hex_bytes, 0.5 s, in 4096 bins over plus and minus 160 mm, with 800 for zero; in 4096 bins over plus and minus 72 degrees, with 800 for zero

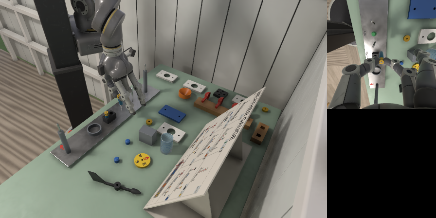R -147 539 658, 1 100 -1, 79 -1 -62, 7, tips 0 -17 174, 30 95 176, 0 14 176, -30 99 175. Base. Camera 665, 3 68 74, 100 -4 0

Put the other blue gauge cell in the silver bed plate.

6766F19AB7F68088B2FFF800800800800800800800800800800800800800800800
